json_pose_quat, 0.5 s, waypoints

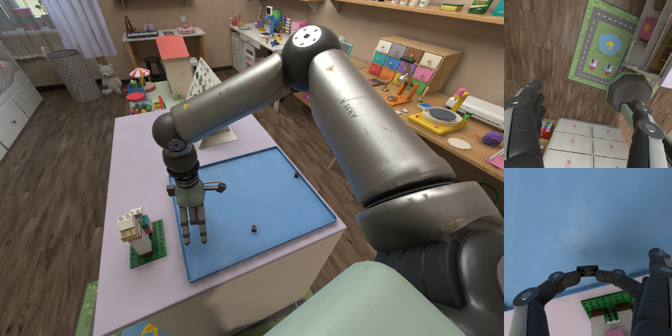R 522 -90 55, 1 1 -100, -92 40 -1, 19, tips 0 -19 129, 23 91 139, 0 17 130, -23 90 139. L 421 557 251, 0 0 -100, 0 -100 0, 126, tips 0 76 145, 23 -74 147, 0 -74 147, -23 -74 147. Base. Head -32 43. Camera 125 -42 593, 62 -38 -69, -52 -85 0
{"right": {"position": [0.522, -0.090, 0.055], "rotation": [0.007, -0.549, 0.835, 0.000], "gripper": 0.019, "thumb": [0.000, -0.019, 0.129], "index": [0.023, 0.091, 0.139], "middle": [0.000, 0.017, 0.130], "ring": [-0.023, 0.090, 0.139]}, "left": {"position": [0.421, 0.557, 0.251], "rotation": [0.001, 1.000, 0.000, -0.001], "gripper": 0.126, "thumb": [0.000, 0.076, 0.145], "index": [0.023, -0.074, 0.147], "middle": [0.000, -0.074, 0.147], "ring": [-0.023, -0.074, 0.147]}, "base": [0.000, 0.000, 0.000], "head": [-0.550, 0.759]}

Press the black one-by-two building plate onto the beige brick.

{"right": {"position": [0.478, -0.046, 0.152], "rotation": [0.001, -0.280, 0.960, 0.002], "gripper": 0.004, "thumb": [0.000, -0.013, 0.126], "index": [0.023, 0.080, 0.144], "middle": [0.000, 0.007, 0.126], "ring": [-0.023, 0.081, 0.144]}, "left": {"rotation": [0.000, 1.000, 0.000, -0.001]}}
